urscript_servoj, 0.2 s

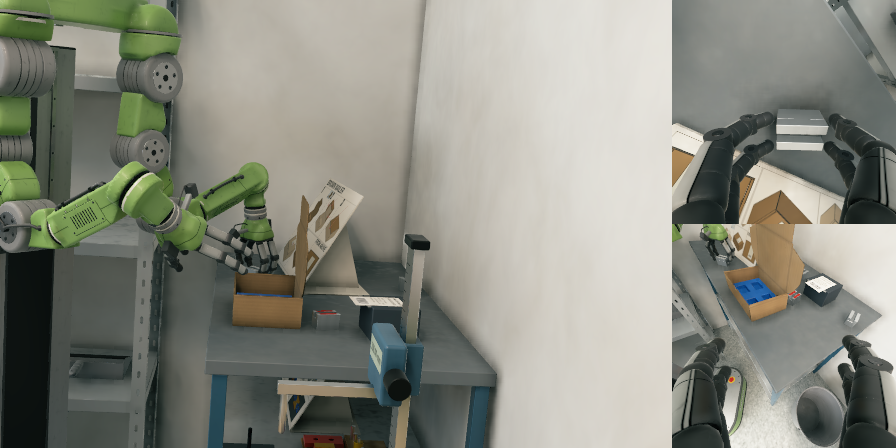R joints 9 -18 45 90 111 -137 64, 445 -46 196, 9 82 -57, 99 -1 13, 126, tips 18 -74 147, 18 74 147, -18 74 147, -18 -74 147. L joints 77 -6 20 98 46 -127 -48, 173 583 33, 5 16 -99, -96 29 0, 61, tips 18 57 147, 18 -19 147, -18 -19 147, -18 57 147. Torso joints 800. Base. Camera 1371 -1410 537, -44 89 -15, 89 45 8
servoj([0.1564, -0.3064, 0.7832, 1.5673, 1.9324, -2.3864, 1.1103]) # right
rq_move(0) # right
set_thumb([0.018, -0.074, 0.147]) # right
set_index([0.018, 0.074, 0.147]) # right
set_middle([-0.018, 0.074, 0.147]) # right
set_ring([-0.018, -0.074, 0.147]) # right
servoj([1.3439, -0.1093, 0.3462, 1.7052, 0.7971, -2.2145, -0.8441]) # left
rq_move(133) # left
set_thumb([0.018, 0.057, 0.147]) # left
set_index([0.018, -0.019, 0.147]) # left
set_middle([-0.018, -0.019, 0.147]) # left
set_ring([-0.018, 0.057, 0.147]) # left
set_torso([0.800])
set_base([0.000, 0.000, 0.0000])

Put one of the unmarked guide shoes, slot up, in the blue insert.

rq_move(160) # left
set_thumb([0.018, 0.049, 0.147]) # left
set_index([0.018, -0.013, 0.147]) # left
set_middle([-0.018, -0.013, 0.147]) # left
set_ring([-0.018, 0.049, 0.147]) # left
set_base([0.000, 0.000, -0.0002])
